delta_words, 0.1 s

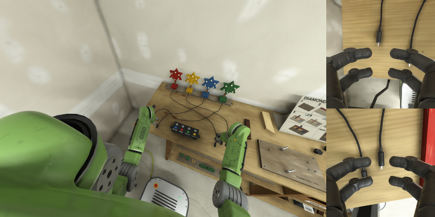R 430 761 298, 14 98 15, 86 -5 -52, 26, tips 18 -21 131, 18 21 131, -18 21 131, -18 -21 131. L -102 723 470, -4 90 43, 90 22 -38, 26, tips 18 21 131, 18 -21 130, -18 -21 130, -18 21 130. Base. Camera 804, 0 78 62, 100 0 0

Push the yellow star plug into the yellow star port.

R right 11 down 17 away 14 tipnear 6 tipleft 5 open 1t500500500i500500500m500500500r500500501 L up 1 away 3 tipnear 3 cw 1 close 1t500500500i500500500m500500500r500500500 B500500500
